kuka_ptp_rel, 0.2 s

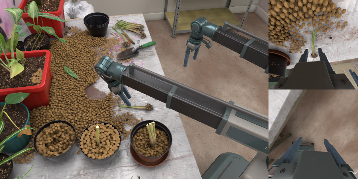R joints 0 103 131 0 -90 0, 685 -168 42, 0 0 -100, 0 -100 0, 80. L joints 15 168 177 12 -110 32, 703 301 62, -28 -28 -92, 71 -70 0, 36. Torso joints 512. Camera 197 748 892, 48 -46 -74, -69 -73 0

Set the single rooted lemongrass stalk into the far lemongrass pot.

; hold
